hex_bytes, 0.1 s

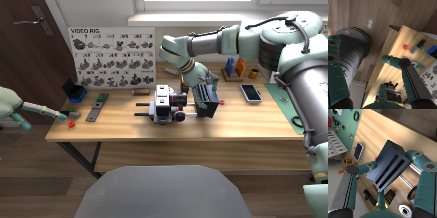R 181 419 452, 65 76 2, -76 65 0, 88, tips 0 -21 147, 60 30 146, -61 30 146. L -403 376 246, 0 100 0, -78 0 63, 120, tips 0 6 145, 86 -49 137, -86 -49 138. Base. Head -1 49. Camera 567, 0 76 65, 100 0 0

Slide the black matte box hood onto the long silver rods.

7F88087EB8008008007B380080080080080080080080080080080080080080080027C800800800800800800800800800800800800800800
